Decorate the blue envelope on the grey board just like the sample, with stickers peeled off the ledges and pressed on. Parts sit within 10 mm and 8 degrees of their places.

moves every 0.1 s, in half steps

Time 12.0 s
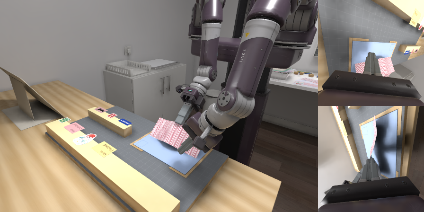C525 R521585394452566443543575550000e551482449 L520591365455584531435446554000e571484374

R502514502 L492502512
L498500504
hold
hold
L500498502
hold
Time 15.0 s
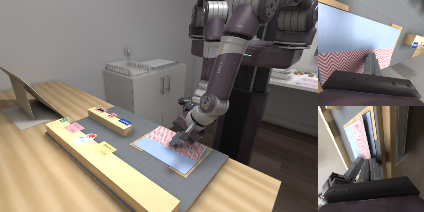C525 R526600398452566442543575550008e554494442 L515602388455583532436445553000e563490386

R512494516498500500536e510494494
R516486524
R508472522
R472464512
R438460497
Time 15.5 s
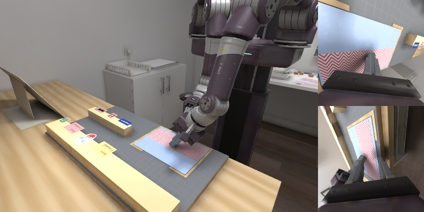C525 R526594402452566441543575549044e553489443 L515602388455583532436445554000e563491386

R416458491
R410458489500500500500
R406462489
R404468487 L500500504
R402476487 L496488508
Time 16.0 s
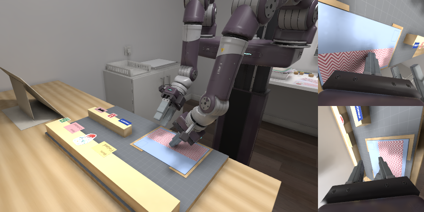C525 R501585398453566442543575550044e535480447 L515602388455584532436445554000e563490386

R402484485498500500500 L490478520
R400492487e434504505 L474480544
R400496487e434510501 L463490566
R402500487 L461500566
R402502487 L471504552
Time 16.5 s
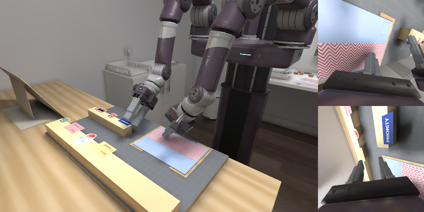C525 R474583394453566441543575550044e518482449 L508600399455584531436446554000e558488395

R406502485 L484510530
R412506485 L496518512
R426508489 L502514502
R442510491 L502504500
R460508492
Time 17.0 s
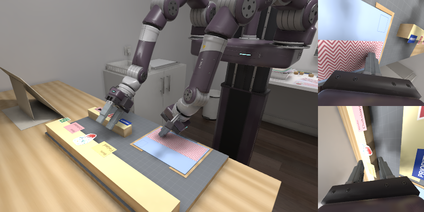C525 R452585391453566441543575550044e506489451 L506602403455584532436445554000e557490397

R474504494
R488500498
R498500500500500498500
hold
R504498500
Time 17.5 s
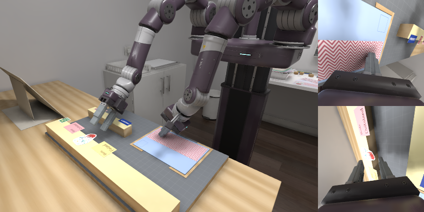C525 R448586391453566442544575550044e504491451 L506602403455584532436445554000e557491397

R502498498 L502500500
R494504492500500502500 L496488504
R486510486 L490478510
R486512486502502502500 L476484522
R488512488 L468498530
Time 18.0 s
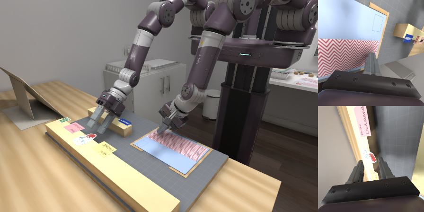C525 R445588388452566442543575550044e504495450 L503600405455584531436445554000e555488400

R490510490 L478512522
R492510492 L494518508
L500512500
L504504500
hold
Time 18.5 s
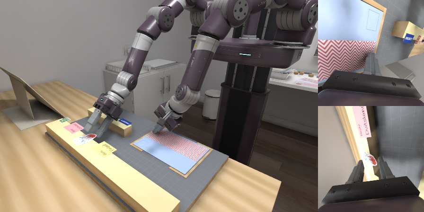C525 R443590386452566443543575550044e503499449 L499602408455583532436445554000e554492402

hold
R502498500500500500460
R502498500500500500460
R500496498500500502470
hold
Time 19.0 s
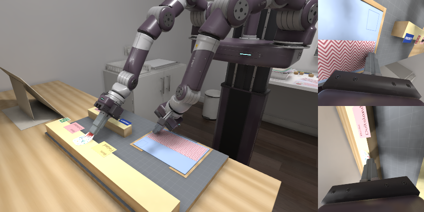C525 R443590387451566443543575550000e503499449 L500602408455583532436445554000e554492402

R500502498500500498500
R502496500496500494500
R504492502492500492500
R502484500492500490500
R502480498492500490500
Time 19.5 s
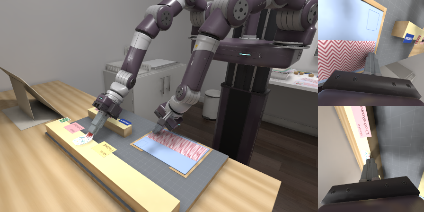C525 R443589386454566440546575548000e501497449 L500602408455583532436445553000e554492402

R502484498494500492500
hold
hold
hold
hold
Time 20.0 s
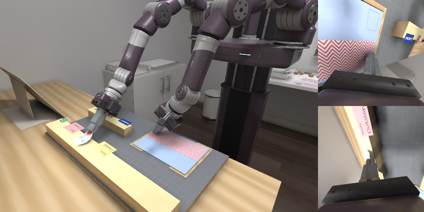C525 R443587386457566438549574545000e500495449 L500602408455583532436445553000e554492402

hold
hold
R504498500
hold
hold
hold
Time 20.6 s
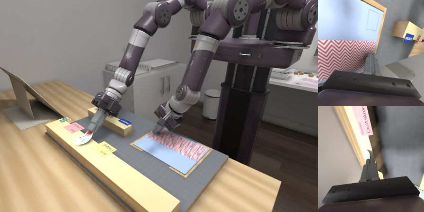C525 R443587386457566438549574545000e500495449 L500602408455583532436445553000e554492402

R500482498502500504500 L508490496
R500468496504500506500 L518478486
R506456496506500508500 L542480466
R516452496508500508500 L565490449
R528452494508500508500 L577496439
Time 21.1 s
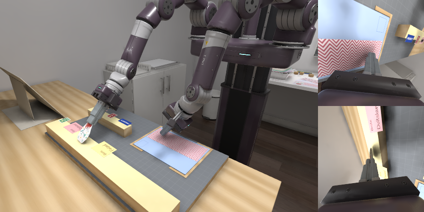C525 R444578385453566441545575549000e503488449 L509599400455583531436445554000e558487396

R540460494506500508500 L579498435
R558478495504500504500 L579500437
R572492497 L577502439
R580500499 L563502447
R582502499 L552506461
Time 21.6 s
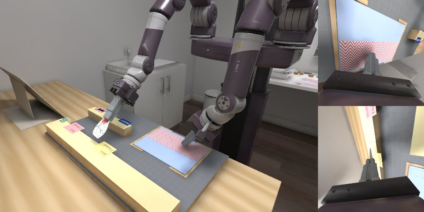C525 R461574384452566443543575550000e513480448 L527600385455583532436445554000e569486382

R582504499 L532514478
R582504499 L514520492
R582504499 L502514500
R582504499 L502504500
R580508499502500500500e546500489 L506492496
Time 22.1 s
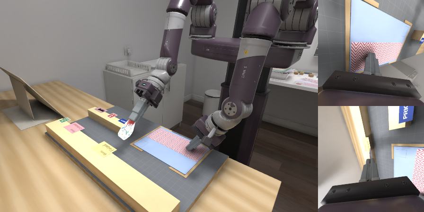C525 R483576384452566443543575550000e525476444 L530602383455583532436445554000e571488379

R580510499 L514480490
R580510499 L528484480
R580512499 L536496476
R580514499500498502500 L526512482
R578514499 L510520494
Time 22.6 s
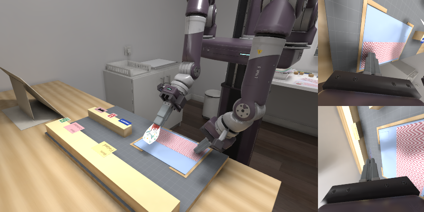C525 R504579383451566443542575551000e538477441 L536602378455583532436445554000e576487375

R576514501 L502514500
R576514499 L500502500
R574514499 L502492498
R572514497 L504478492
R566510499 L508462476
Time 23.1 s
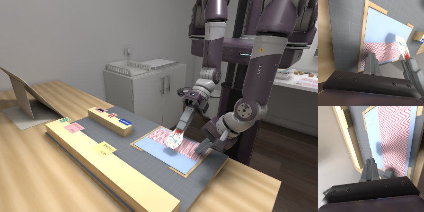C525 R524583382452566443543575551000e551480437 L537600376455584532436445554000e576486375

R558508501 L512458458
R548508501 L517468442
R540506500 L519484432
R532506500 L517492436
R522504502 L513492446
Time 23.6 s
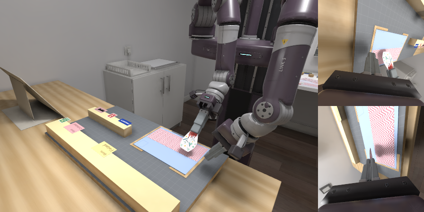C525 R535585382452566443543575551000e561482436 L541594360455583532436445554000e582483367

R512500502 L510492462
L508494476
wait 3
L500498502
hold
R498498504
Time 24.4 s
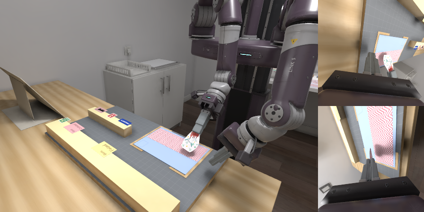C525 R536585382452566443543575551000e562482436 L543593355455584532436445554000e585484365

hold
hold
hold
R500514502 L484502514
R502530502498502498500 L468504526
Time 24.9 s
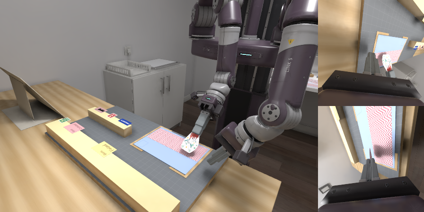C525 R536588382452566443543575551000e561483435 L541594357455584532436445554000e584484365

R504536506 L448508543
R508532510498500498500 L439510553
R510530514 L443516557498498500500
R508530512 L457518552
R506526510 L472518540
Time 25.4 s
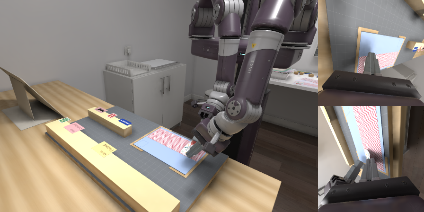C525 R537597384452566442544575550000e563492435 L527598369455584531435446554000e574487373

R504520506 L484518528
R502512504 L494518520
R502504502500500500510 L502518514
R502498502500500500508 L504512508500500500500
L502508504
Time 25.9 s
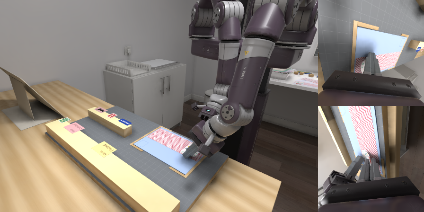C525 R538599384452566442544575550007e564494434 L526602373455584531435446554000e571490376

hold
hold
hold
hold
hold
